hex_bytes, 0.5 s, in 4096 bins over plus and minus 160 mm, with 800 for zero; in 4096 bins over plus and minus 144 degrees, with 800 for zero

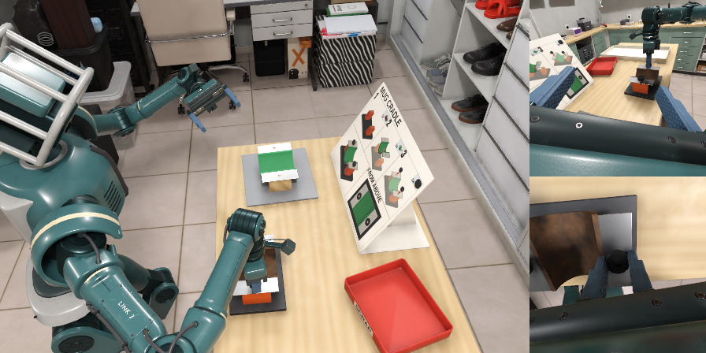R -82 908 596, -1 100 0, 21 0 -98, 27. L -176 733 1035, 51 7 -86, -83 33 -46, 110. Base. Camera 997, -4 69 73, 100 6 0

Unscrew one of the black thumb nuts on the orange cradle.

8038027FC7FF803490FF2800800800800800800000800800800
